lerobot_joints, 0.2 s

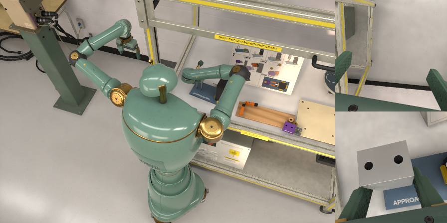R joints 107 7 -114 111 -152 92 87, 469 6 145, 64 -1 -76, -2 -100 0, 56. L joints 154 76 -132 115 153 -125 80, 351 397 289, 0 0 -100, 0 100 0, 110. Torso joints 428. Base. Camera -584 -421 1539, 45 29 -84, 45 -89 -7
{"right_j1.pos": 107.2, "right_j2.pos": 7.2, "right_j3.pos": -114.1, "right_j4.pos": 110.8, "right_j5.pos": -152.4, "right_j6.pos": 92.2, "right_j7.pos": 87.3, "right_grip.pos": 51, "left_j1.pos": 153.7, "left_j2.pos": 76.2, "left_j3.pos": -131.7, "left_j4.pos": 115.4, "left_j5.pos": 152.7, "left_j6.pos": -125.1, "left_j7.pos": 80.0, "left_grip.pos": 100, "t1.pos": 428.1, "forward.pos": 0.0, "left.pos": 0.0, "turn_left.pos": 0.0}

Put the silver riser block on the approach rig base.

{"right_j1.pos": 103.9, "right_j2.pos": 5.8, "right_j3.pos": -117.2, "right_j4.pos": 109.4, "right_j5.pos": -155.8, "right_j6.pos": 90.6, "right_j7.pos": 90.5, "right_grip.pos": 41, "left_j1.pos": 153.8, "left_j2.pos": 76.2, "left_j3.pos": -131.7, "left_j4.pos": 115.4, "left_j5.pos": 152.8, "left_j6.pos": -125.2, "left_j7.pos": 80.0, "left_grip.pos": 100, "t1.pos": 427.7, "forward.pos": 0.0, "left.pos": 0.0, "turn_left.pos": 0.0}
